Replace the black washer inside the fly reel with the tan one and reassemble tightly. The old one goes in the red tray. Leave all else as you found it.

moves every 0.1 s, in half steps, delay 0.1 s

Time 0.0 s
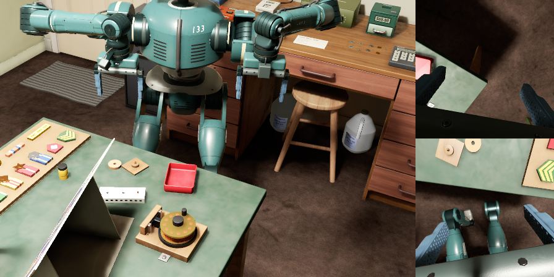C535 R449690573500600501400500506110e383647606 L550678555501600500600499494110e600633610

hold
B503500495
B511500483
B521499466
B530498450
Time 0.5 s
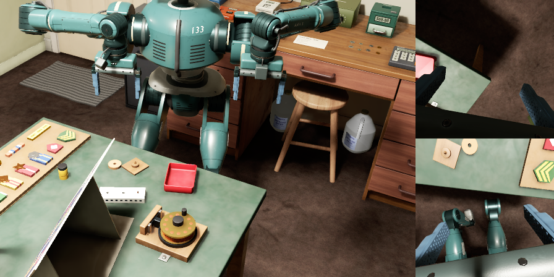C535 R446690572500600500400500509110e382647607 L547677550501600500600500491110e599633606

B537497439
B542496432
B543496431
B540497434
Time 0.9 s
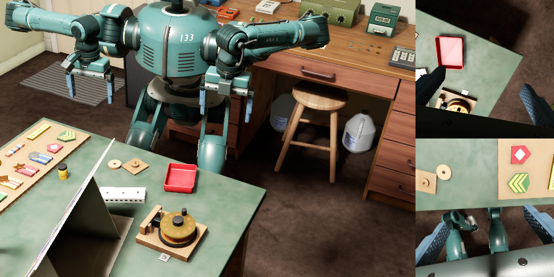C535 R426690566500600501404500527110e370647612 L521678526501600500596499473110e584633574

B534497442
B527498455
B517499471
B507500488
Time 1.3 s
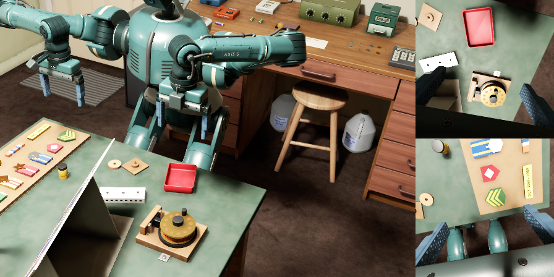C535 R408691564501600501409500542110e360647619 L496678509501600500591499458110e564633545

hold
hold
hold
hold
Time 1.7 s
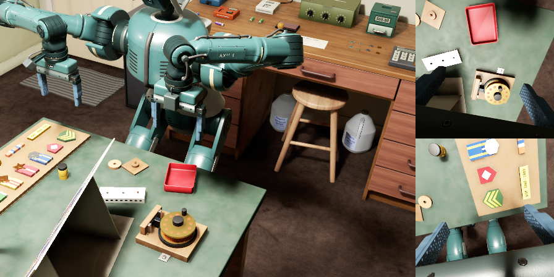C535 R408690564500600501410500543110e359647620 L495678509501600500590499457110e561633541

hold
L500502493500516500460
L500506486499536502460
L501512474499560502460
L504516466500582500460e493518485
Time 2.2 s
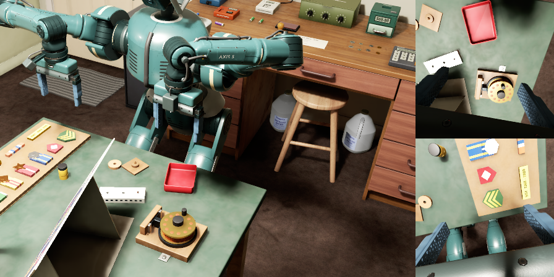C535 R408690564500600501410500543110e359647620 L495678507500600500584500446098e561634541

L503518461500596500460e491518484
L501520460500600500460e490520483
L502520458498602499464e489520485
L504518459497602501500e489520485
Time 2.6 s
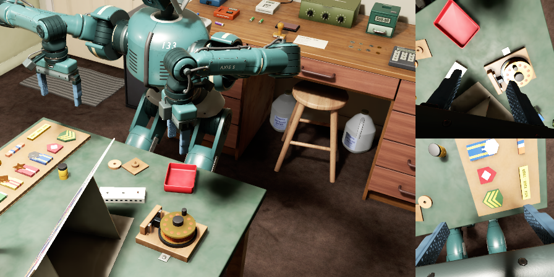C535 R408690564500600501410500543110e359647619 L495682499500600501534501406062e559638537

L504518459499602502500e489520485
L502518458498602499500e486518485
L502520458498602499500e483518486
L501518460498602499500e483518486
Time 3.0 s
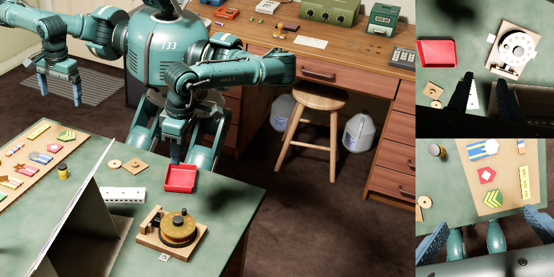C535 R408690564500600501410500543110e359647620 L496685492500600501470500405035e557643534

L504520456497602501500e483518486
L504522452499602502500e479518485
L504526452500602500500e476518486
L502526455498602499500e474520485
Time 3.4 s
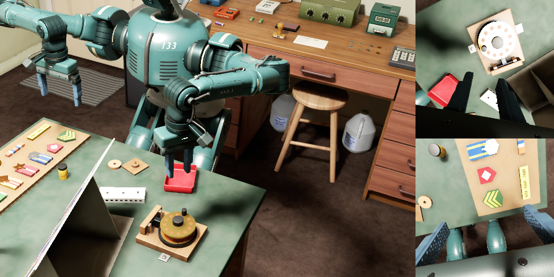C535 R408690564500600501410500543110e359647620 L497690481500600500409500458035e552647531

L501524464497600501500e481518489
L502522472497592501500e487516491
L503522482497562501500e496512495
L500520490500530500500
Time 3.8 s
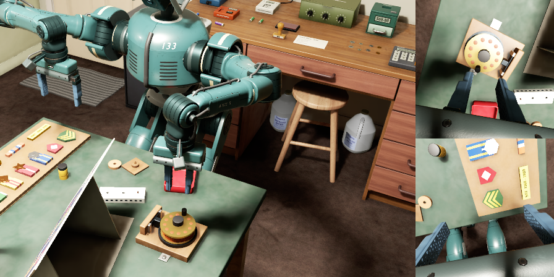C535 R408691564500600501410500543110e359647620 L497695474500600500402500521035e548650528

L501512496500510500500
hold
hold
L500498500500500500500
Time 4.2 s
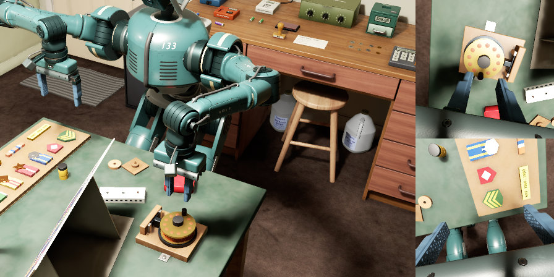C535 R408690564500600501410500543110e359647620 L498698472500600500409500541035e548652527

L500500500
L499502502
L500510500500502500500
L501520498500506500500
L501536496500510500500
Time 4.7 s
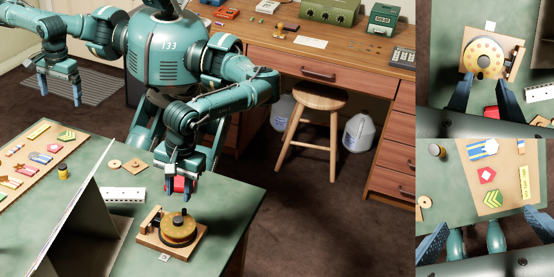C535 R408690564500600501410500543110e359647620 L497699472500600500409500542035e548652527

L501548496500512500500
L501554496500512500500
L501552496500512500500
L499546497500508500500
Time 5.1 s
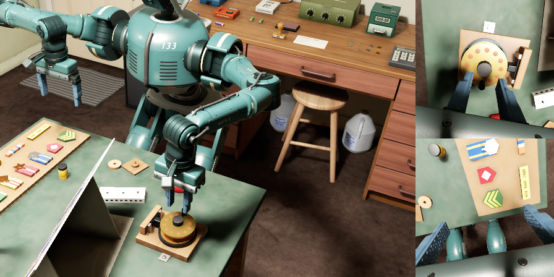C535 R408690564500600501410500543110e359647620 L498708471500600500413500549035e548656526

L499540497e499512497
L500530500e501508498
L500522500e502502501
L500514500e502502501
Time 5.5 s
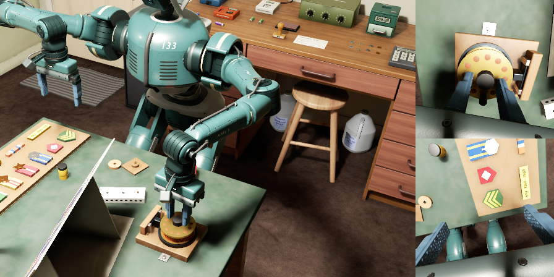C535 R408690564500600501410500543110e359647620 L498717471500600500415500552035e549659526

hold
hold
L500498500500500500484
hold
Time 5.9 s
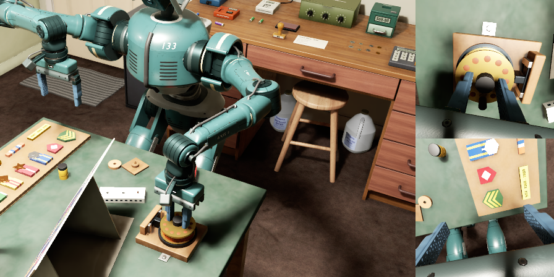C535 R408690564500600501410500543110e359647620 L498719471500600500415500552035e549660526

hold
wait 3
L501500498500500500490
L501500498500496500500
L501500498500472500500
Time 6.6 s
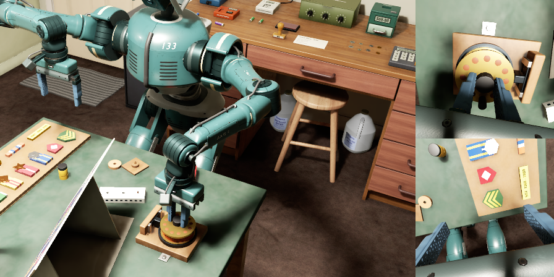C535 R408690564500600501410500543110e359647620 L497718471500600500415500552026e549660526

L501500498500444500500
L501500498500416500500
L501500498500398500500e499490502
L501500498500388500500
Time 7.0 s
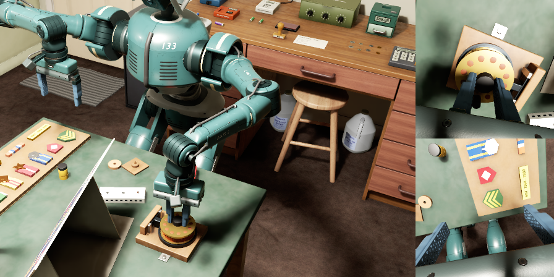C535 R408690564500600501410500543110e359647620 L498718471500600500402500519026e549660526

L501500498500386500500
L501500498500388500500
L501500498502388501500e499492502
L501500498502386501500
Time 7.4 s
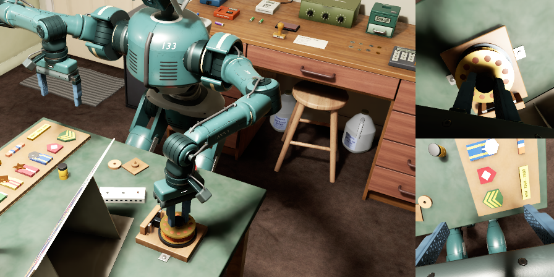C535 R408690564500600501410500543110e359647620 L498718471500600500413500450026e549659526

L501500498500386500500
L501500498500388500500e497492501
L499500497502388501500
L499500497502386501500
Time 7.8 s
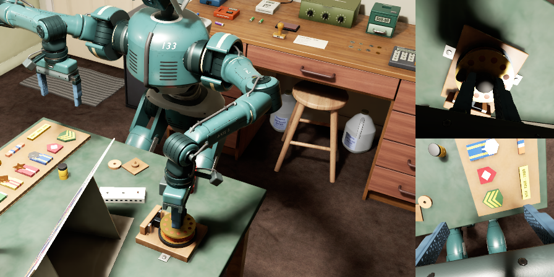C535 R408690564500600501410500543110e359647620 L498718471500600500486500401026e548657526

L499498497502386501500e496488502
L499498497502386501500
L499498497502386501500
L499498497502388501500
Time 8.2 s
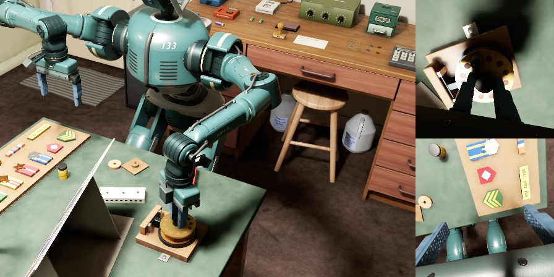C535 R408690564500600501410500543110e359647620 L498718471500600500563500422026e548655527

L499498497501388503500e497492501
L499498497499386502500
L499498497499386502500e498486503
L499498497499388502500
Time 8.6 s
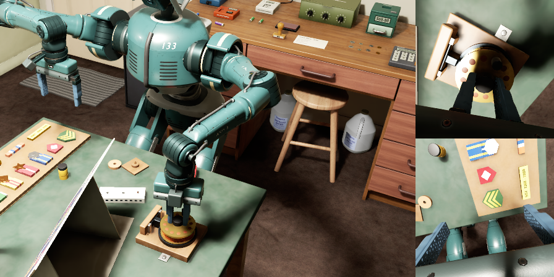C535 R408691564500600501410500543110e359647620 L498718471500600500600500493026e547654527

L499498497499388502500
L499498497499386502500
L499498497499386502500
L501498498499388502500
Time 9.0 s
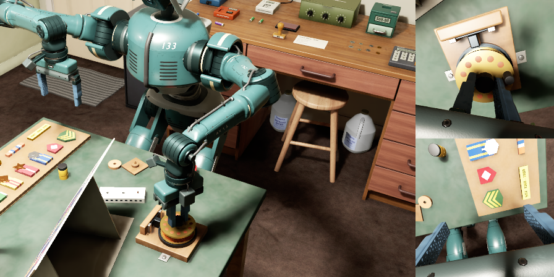C535 R408690564500600501410500543110e359647620 L498718471501600500573499568026e546653527

L501498498499388502500
L501498498501388503500
L501498498499392502500e497490501
L501498498500406500500
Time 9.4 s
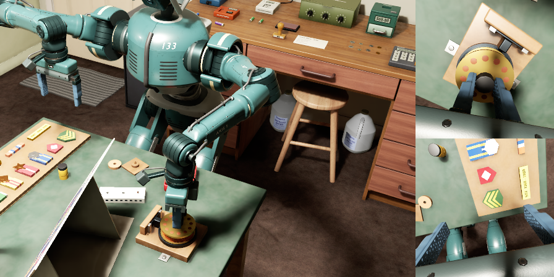C535 R408690564500600501410500543110e359647620 L497718471500600500500500600026e547652527

L501498498500426500500
L501498498500458500500
hold
hold
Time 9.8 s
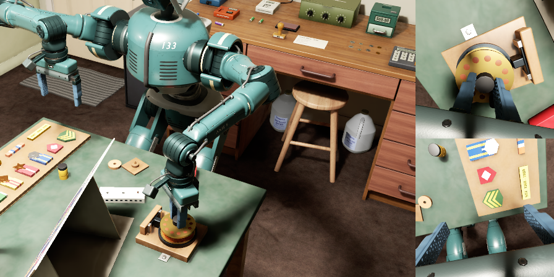C535 R408690564500600501410500543110e359647619 L497718471500600500451500587026e546651527

hold
L501498498500500500510
L501498498500500500508
hold
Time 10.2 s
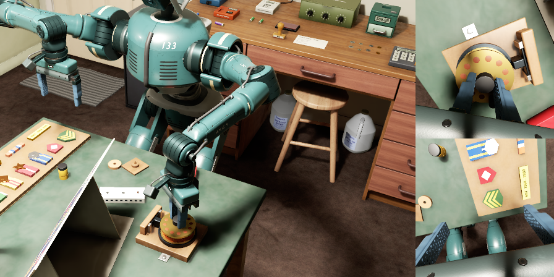C535 R408690564500600501410500543110e359647620 L498718471500600500448500586026e546651527

hold
L499490502500510500500
L499474502500524500500
L500470500500550500500e498488503
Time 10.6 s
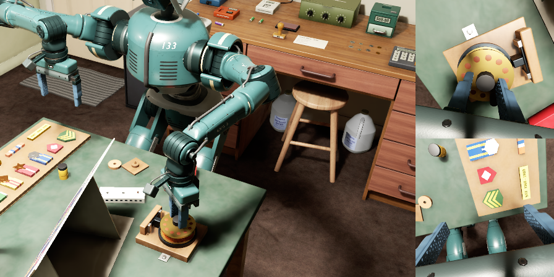C535 R408690564500600501410500543110e359647619 L498716471500600500452500588034e546651527

L500484500500580500500e499496502
L500496500500600500500e501506498
L500500500500606500500
L500500500498608499500
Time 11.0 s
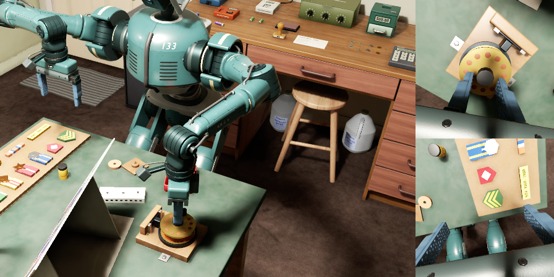C535 R408690564500600501410500543110e359647620 L498713471500600500510500599034e546650528

L500502500498608499500e504508498
L500500500498608499500
L500500500500608500500
L502502501500608500500e501506498
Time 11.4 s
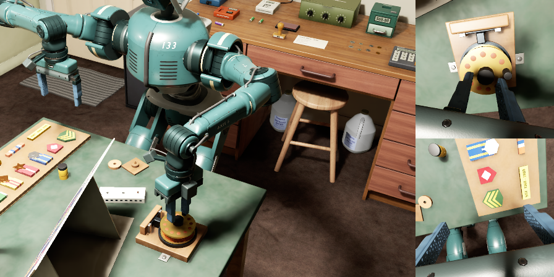C535 R408690564500600501410500543110e359647619 L497713471500600500578500563034e547652527

L500500500498606499500
L499498502498606499500
L500500500498608499500
L500502500500608500500e500502500
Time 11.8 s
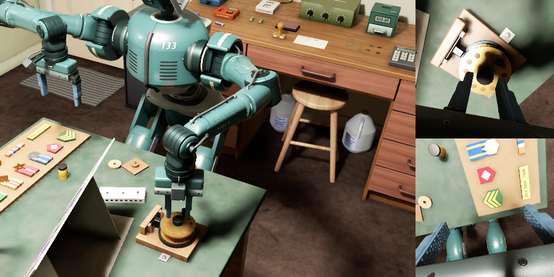C535 R408690564500600501410500543110e359647620 L497713471500600500599500489034e548654527

L500500500500608500500
L500498500498608499500
L500500500498608499500
L500502500498606499500e499506497
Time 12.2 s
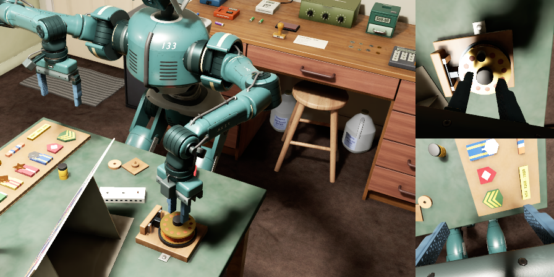C535 R408690564500600501410500543110e359647620 L498713471500600500562500422034e548655527

L500502500498606499500
L500500500498608499500
L500500500500608500500e500502500
L500500500500608500500
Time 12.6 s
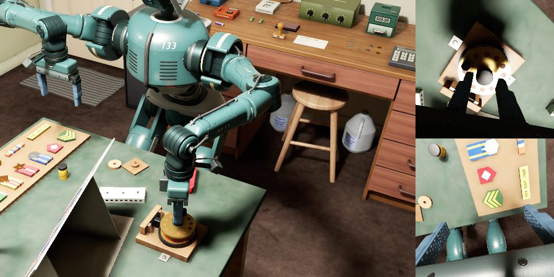C535 R408690564500600501410500543110e359647620 L498713471500600500499500400034e549657526

L500498500498608499500
L500500500498608499500
L500502500498606499500e502500501
L500500500500606500500
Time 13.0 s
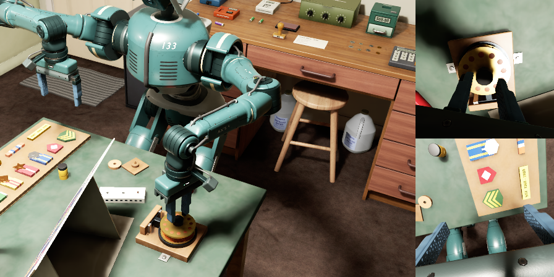C535 R408690564500600501410500543110e359647620 L497713471500600500421500438034e549658526

L500498500500608500500
L500500500500608500500
L500502500498608499500e502500501
L500512500498592499500
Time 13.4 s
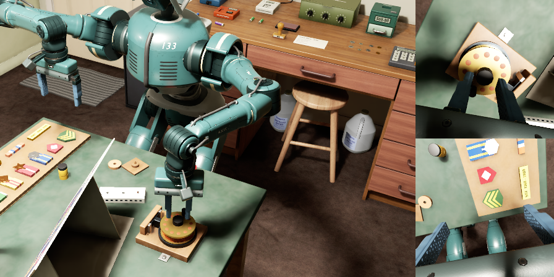C535 R408690564500600501410500543110e359647620 L498713471500600500400500502034e549659526

L498528499500566500500
L500534500500538500500
L500518500
L500504500
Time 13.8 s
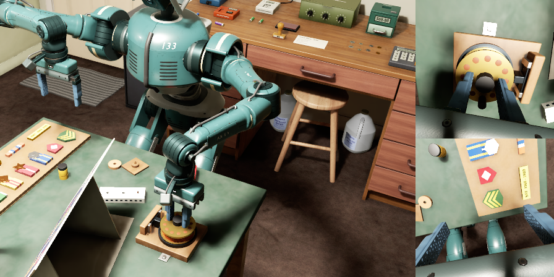C535 R408690564500600501410500543110e359647620 L497718471500600500414500552034e549661526

hold
L500500500500500500485
hold
hold
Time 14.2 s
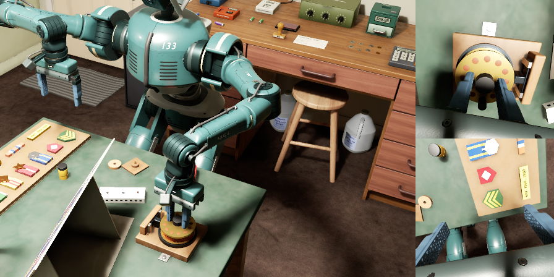C535 R408690564500600501410500543110e359647620 L497719471500600500414500552033e549661526

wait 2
L500500500500500500492
L500500500500484500500
L500500500500458500500
L500500500500430500500
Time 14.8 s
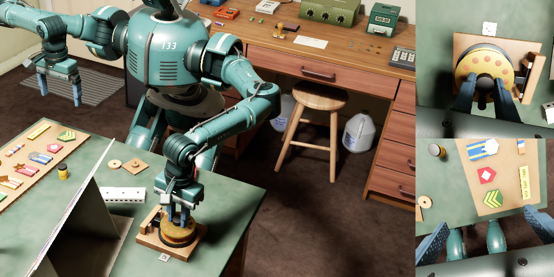C535 R408690564500600501410500543110e359647620 L497719471500600500412500548026e549661526

L500500500502408501500e499490502
L500498500502394501500
L500498500502390501500
L500498500502388501500
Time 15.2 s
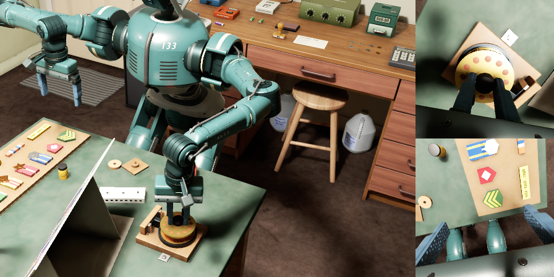C535 R408690564500600501410500543110e359647620 L498719471500600500400500498026e549660526

L500498500500388500500e499490502
L500498500500388500500
L500498500500388500500
L498498499502388501500
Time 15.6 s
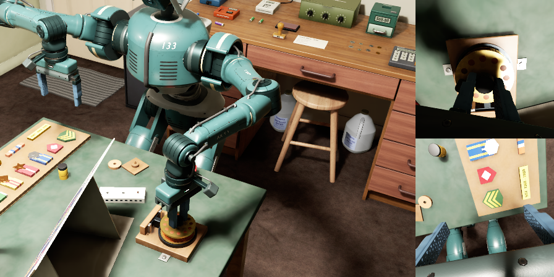C535 R408690564500600501410500543110e359647620 L498719471500600500441500419026e549659526

L498498499502390501500e497494501
L498498499500390500500
L498498499500388500500e498488503
L498498499502388501500
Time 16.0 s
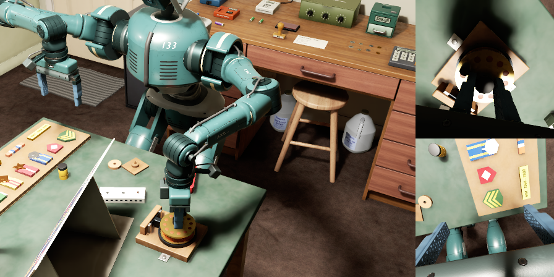C535 R408690564500600501410500543110e359647619 L498718471500600500518500402026e549659526

L498498499502388501500
L499498497501388503500e499490502
L499498497501388503500
L499498497501388503500
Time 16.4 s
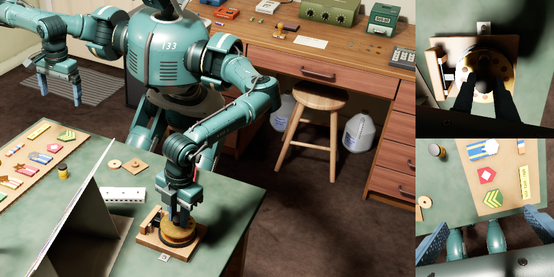C535 R408690564500600501410500543110e359647620 L498718471501600500584499446026e548657526

L499498497501388503500
L499498497501388503500e499490502
L499498497501388503500
L499498497499390502500
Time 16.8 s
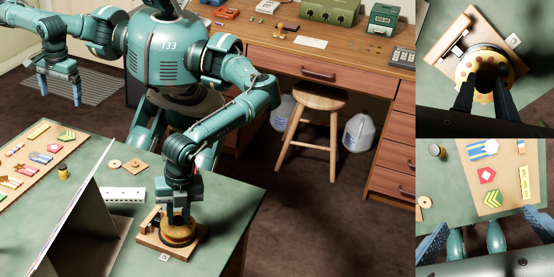C535 R408690564500600501410500543110e359647619 L498718471501600500599499514026e547656526

L499498497499390502500e499492502
L499498497499388502500
L501498498499388502500e498484503
L501498498499388502500
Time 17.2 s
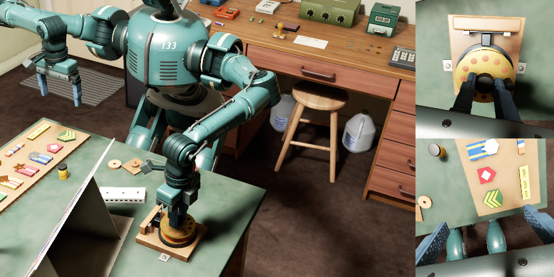C535 R408691564500600501410500543110e359647619 L497718471500600500549500587026e547654527

L501498498500388500500
L501498498500398500500
L501498498500416500500
L501498498500442500500e496490502
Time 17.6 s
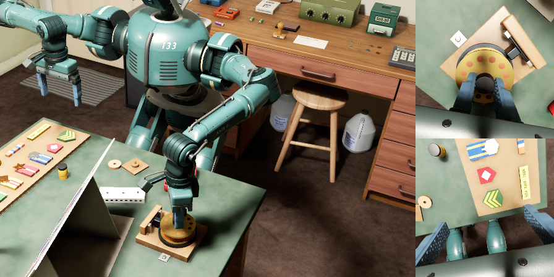C535 R408690564500600501410500543110e359647620 L497718471500600500481500598026e546652527

L501498498500472500500
hold
hold
L501498498500502500510
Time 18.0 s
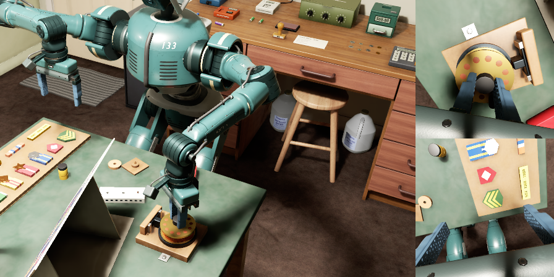C535 R408690564500600501410500543110e359647620 L497718471500600500448500585026e546651527

L501498498500502500508
hold
hold
L499498502500502500500
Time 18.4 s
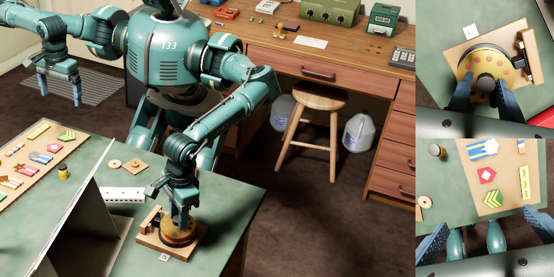C535 R408690564500600501410500543110e359647619 L498718471500600500449500586034e546651527

L499482502500516500500
L500466500500534500500
L500472500500564500500
L500492500500592500500e503504499
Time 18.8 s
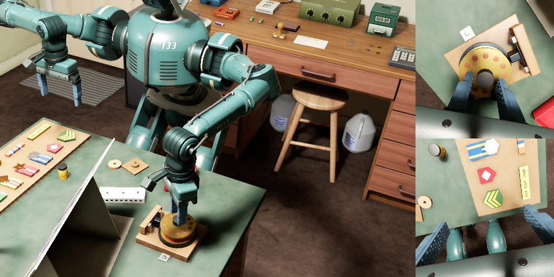C535 R408690564500600501410500543110e359647619 L497713471500600500464500593034e546650528

L500502500500606500500e503506499
L500502500498608499500
L500500500498608499500
L500500500500608500500e501508498
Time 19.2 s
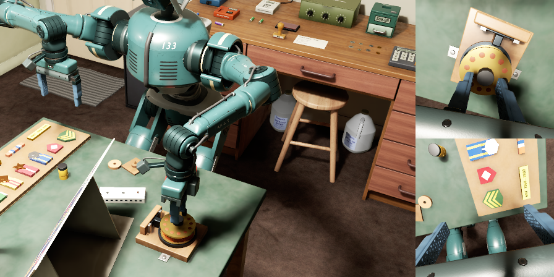C535 R408690564500600501410500543110e359647619 L497713471500600499539501592034e547651527

L502500501500606500500
L500500500498606499500
L500500500498608499500e501506498
L500500500498608499500
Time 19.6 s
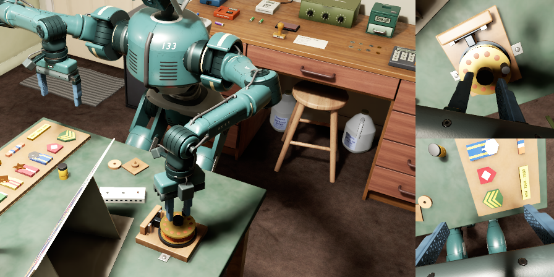C535 R408690564500600501410500543110e359647620 L498713471500600500588500547034e548653527

L500500500500608500500
L500502500501608498500e498506499
L500500500498608499500
L500498500498608499500
